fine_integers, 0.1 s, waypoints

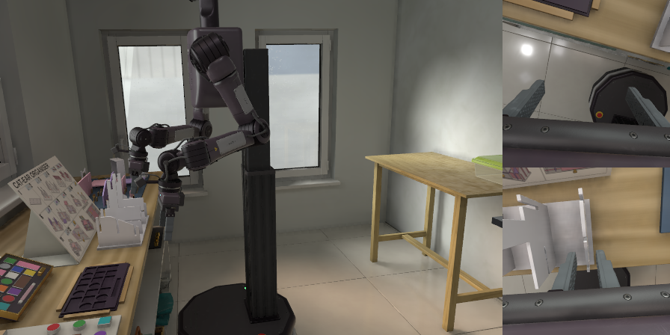R 379 6 864, 21 0 -98, 0 -100 0, 26. L 245 371 832, 17 3 -99, 17 -99 0, 110. Base. Camera 161 1434 1251, -17 -96 -22, -98 18 -3
37855,616,86361,31240,15,3298,2555,24456,37080,83224,-31036,-2687,-2654,11000,0,0,0

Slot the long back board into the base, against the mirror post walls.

37828,626,88147,31270,217,3293,2555,24460,37090,83208,-31016,-2627,-2674,11000,-13,-5,-2
